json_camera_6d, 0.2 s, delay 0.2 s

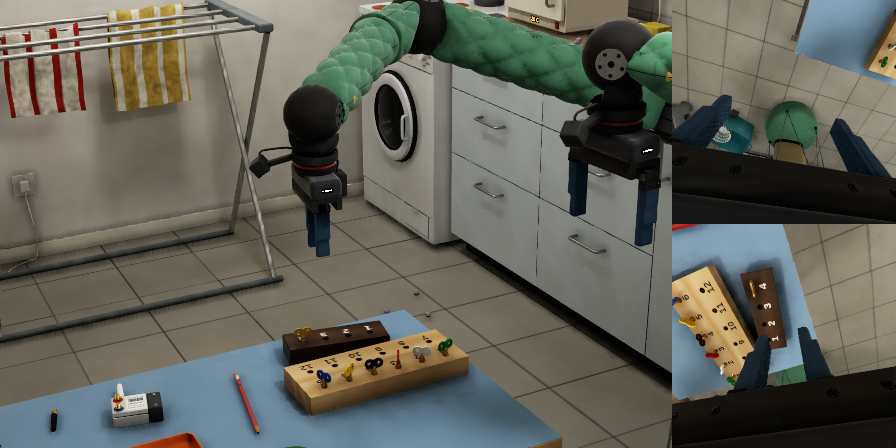R -27 30 1731, 3 93 38, -31 -35 88, 32. L 343 -5 1403, 3 93 37, -48 -31 82, 110. Camera 1698, -3 -93 -37
{"right": {"position": [-0.027, 0.030, 1.731], "rotation": [-0.950, 0.145, -0.275, -0.309, -0.349, 0.885], "gripper": 0.032}, "left": {"position": [0.343, -0.005, 1.403], "rotation": [-0.876, 0.205, -0.437, -0.481, -0.309, 0.820], "gripper": 0.110}}

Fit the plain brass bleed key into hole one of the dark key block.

{"right": {"position": [-0.036, 0.068, 1.717], "rotation": [-0.960, 0.131, -0.247, -0.278, -0.348, 0.895], "gripper": 0.032}, "left": {"position": [0.343, -0.005, 1.403], "rotation": [-0.876, 0.204, -0.437, -0.481, -0.309, 0.821], "gripper": 0.110}}
